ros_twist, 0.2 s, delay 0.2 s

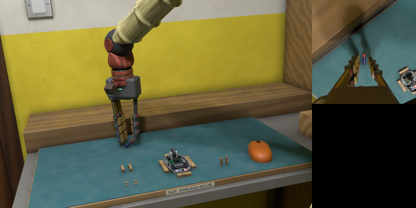R 696 257 53, 0 -1 -100, -69 -73 1, 28. Camera -240 569 429, 88 -39 -28, -42 -91 -7

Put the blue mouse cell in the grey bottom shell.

twist: {linear: {x: -0.001, y: -0.001, z: -0.020}, angular: {x: -0.01, y: 0.01, z: 0.00}}
gripper: {position: 0.008}
